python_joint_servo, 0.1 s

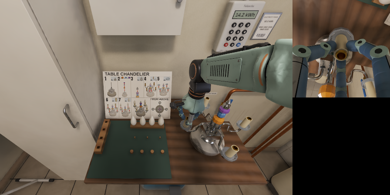R joints -3 5 104 -1 61 19, 421 19 187, 0 -1 -100, 97 -26 1, 20, tips 0 -18 146, 16 9 146, -16 9 146. Torso joints 220. Base. Head 0 41. Camera 60 210 636, 75 0 -66, 0 -100 0
arm.servo_j([-0.055, 0.095, 1.812, -0.025, 1.059, 0.327])
arm.gripper.move(0.020)
arm.move_thumb(0.000, -0.018, 0.146)
arm.move_index(0.016, 0.009, 0.146)
arm.move_middle(-0.016, 0.009, 0.146)
torso.move(0.220)
base.move(0.000, 0.000, 0.000)
head.move(0.000, 0.716)

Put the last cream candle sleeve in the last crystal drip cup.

arm.servo_j([-0.055, 0.095, 1.813, -0.025, 1.056, 0.327])
arm.gripper.move(0.025)
arm.move_thumb(0.000, -0.021, 0.146)
arm.move_index(0.019, 0.011, 0.146)
arm.move_middle(-0.019, 0.011, 0.146)
